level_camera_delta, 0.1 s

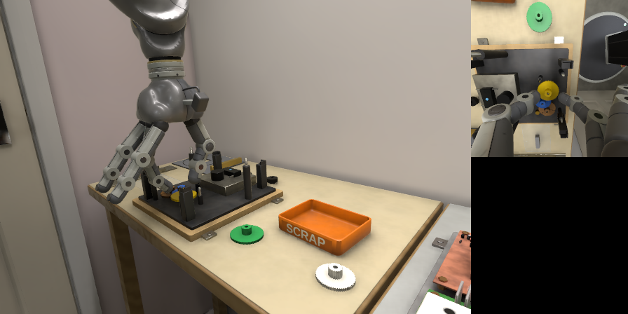R -114 158 487, 0 100 0, -78 0 -63, 33, tips 0 -29 176, 30 122 159, 0 27 178, -30 124 157. Camera 1028, -2 25 97, 100 7 0

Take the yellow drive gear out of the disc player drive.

R500511500500500500501t500500500i500503497m500501500r500500500
